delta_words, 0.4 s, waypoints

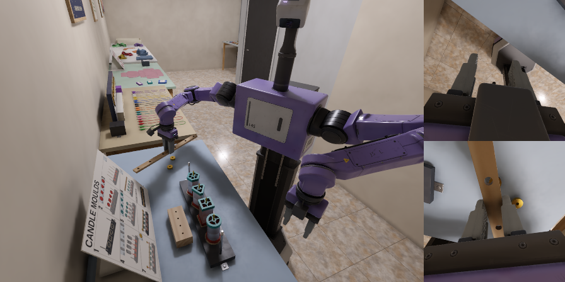R -200 595 878, -1 100 1, -80 -1 60, 25. L 267 530 396, 0 100 0, -73 0 69, 51. Base. Camera 718, 1 52 85, 100 -3 0

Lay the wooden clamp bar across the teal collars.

R right 82 up 48 near 135 ccw 26 tipright 1 close 25 L right 0 tipaway 0 B500500500
